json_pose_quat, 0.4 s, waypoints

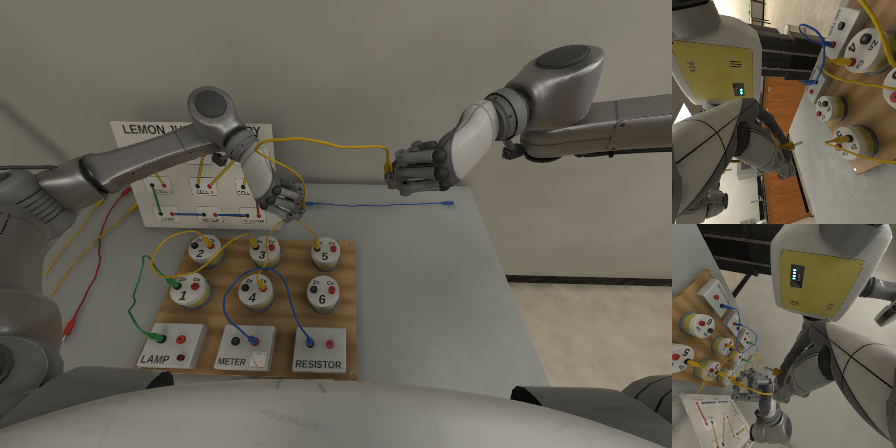R 422 -69 356, 30 83 -48, -94 35 1, 0, tips 18 41 122, 19 61 124, 7 49 68, -11 46 60. L 456 83 226, 12 -73 -68, 98 18 -2, 0, tips 18 -41 121, 20 -63 124, 7 -49 68, -11 -47 60. Base. Camera 129 2 616, 59 2 -81, 4 -100 0
{"right": {"position": [0.422, -0.069, 0.356], "rotation": [0.418, -0.490, 0.705, 0.296], "gripper": 0.000, "thumb": [0.018, 0.041, 0.122], "index": [0.019, 0.061, 0.124], "middle": [0.007, 0.049, 0.068], "ring": [-0.011, 0.046, 0.060]}, "left": {"position": [0.456, 0.083, 0.226], "rotation": [0.303, 0.584, 0.705, -0.265], "gripper": 0.000, "thumb": [0.018, -0.041, 0.121], "index": [0.020, -0.063, 0.124], "middle": [0.007, -0.049, 0.068], "ring": [-0.011, -0.047, 0.060]}, "base": [0.000, 0.000, 0.000]}

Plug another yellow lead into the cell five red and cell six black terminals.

{"right": {"position": [0.436, -0.021, 0.290], "rotation": [0.417, -0.512, 0.680, 0.319], "thumb": [0.017, 0.054, 0.117], "index": [0.021, 0.049, 0.118], "middle": [0.007, 0.049, 0.069]}, "left": {"position": [0.480, 0.127, 0.227], "rotation": [0.307, 0.596, 0.692, -0.268], "thumb": [0.019, -0.051, 0.118], "index": [0.022, -0.050, 0.117]}}
